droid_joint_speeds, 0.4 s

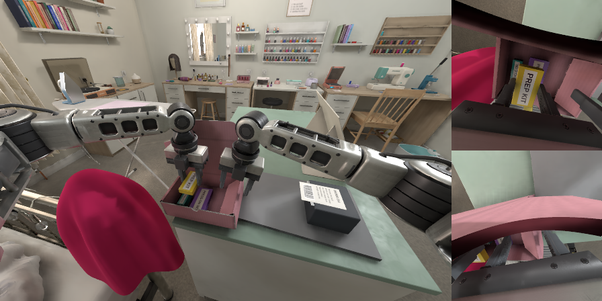R joints 82 3 -81 79 83 -88 73, 439 87 102, -1 16 -99, 3 -99 -16, 66. L joints 93 53 -94 107 92 -88 56, 429 225 107, 0 0 -100, 4 -100 0, 44. Torso joints 361. Base. Head 16 34. Camera 125 25 453, 80 23 -56, 27 -96 0

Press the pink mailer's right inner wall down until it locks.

[-0.05, -0.10, -0.07, -0.11, -0.07, 0.03, -0.01, 0.45, 0.00, 0.00, 0.00, 0.00, 0.00, 0.00, 0.00, 0.69, 0.000, 0.000, 0.000, 0.000, 0.00, 0.00]
